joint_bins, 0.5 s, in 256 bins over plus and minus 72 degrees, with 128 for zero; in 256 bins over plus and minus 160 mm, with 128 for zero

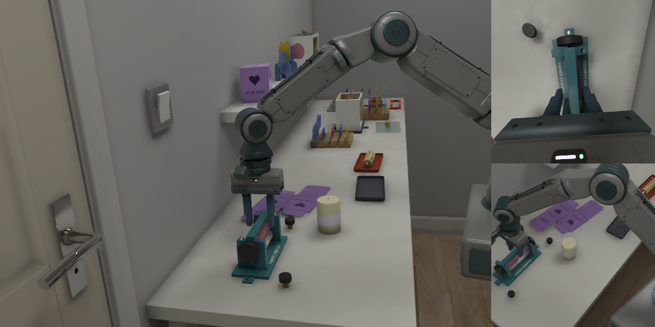R joints -16 46 22 80 -18 57 -59, 589 295 89, 1 1 -100, 98 18 1, 40. Torso joints 544. Base. Camera 122 1200 543, 46 -84 -30, -89 -45 -8

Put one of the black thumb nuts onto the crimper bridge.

128 125 129 126 129 133 127 92 128 128 128 128
